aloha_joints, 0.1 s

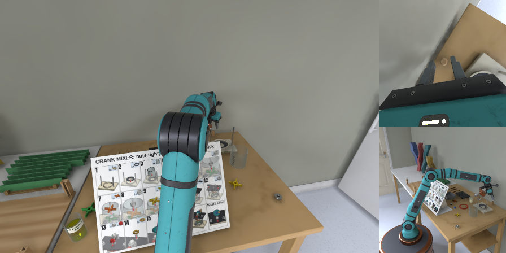R joints 8 23 81 -11 54 -152, 951 -160 878, 36 -21 -91, -51 -86 0, 38. Base. Camera -37 -81 1393, 88 7 -47, 7 -100 -1
[0.138, 0.395, 1.413, -0.200, 0.937, -2.661, 0.35, 0.000, 0.000, 0.000]

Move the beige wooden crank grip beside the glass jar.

[0.139, 0.394, 1.415, -0.195, 0.932, -2.666, 0.35, 0.000, 0.000, 0.000]
